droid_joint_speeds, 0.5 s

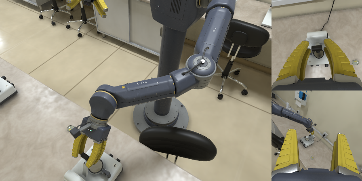R joints 79 59 -67 140 43 -45 -123, 541 -111 1302, 70 71 -7, 69 -65 32, 110. L joints 79 21 -84 58 69 -70 -108, 903 206 990, 64 7 -77, 11 -99 0, 45. Camera 1006 538 1711, -50 -42 -76, -65 76 0

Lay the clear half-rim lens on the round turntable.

[0.00, 0.00, 0.00, 0.00, 0.00, 0.00, 0.00, 0.00, 0.00, 0.10, -0.01, 0.44, -0.02, -0.19, 0.27, 0.77]
